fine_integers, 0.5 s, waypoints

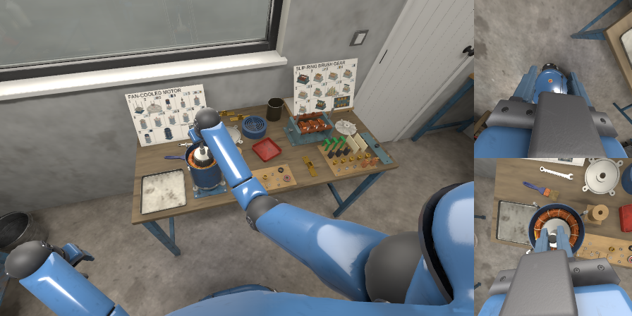R 689 5 325, 46 17 -87, 34 -94 0, 17. L 335 443 223, 12 12 -99, 67 -75 -1, 58. Base. Head -13 53. Camera 108 -16 953, 59 -13 -80, -22 -98 0
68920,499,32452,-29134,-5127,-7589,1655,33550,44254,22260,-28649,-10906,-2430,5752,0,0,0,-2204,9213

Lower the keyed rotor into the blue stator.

68561,507,32152,-29067,-5116,-7791,0,33276,44240,22376,-28653,-10910,-2475,5752,8,-17,-4,-2180,9203
